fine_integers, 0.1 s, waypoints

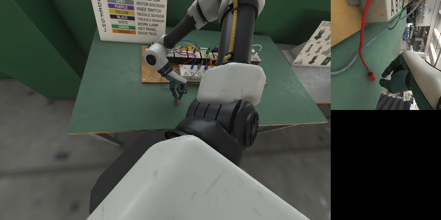R 198 -355 46, -55 43 -72, -61 -79 0, 0, tips 15 38 125, 16 56 126, 7 43 75, -10 40 66, -21 39 60. Base. Head -50 60. Camera 108 -56 524, 18 -38 -91, -76 -64 12
19785,-35472,4569,-25625,8767,10310,0,1498,3804,12454,1610,5558,12553,660,4347,7465,-974,4038,6647,-2143,3860,5999,0,0,0,-8747,10467

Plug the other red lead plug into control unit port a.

19840,-35495,4577,-25560,8921,10326,198,1498,3204,12454,1510,6158,12553,660,4348,7477,-980,3968,6596,-2100,3911,5936,62,49,-5,-8747,10457
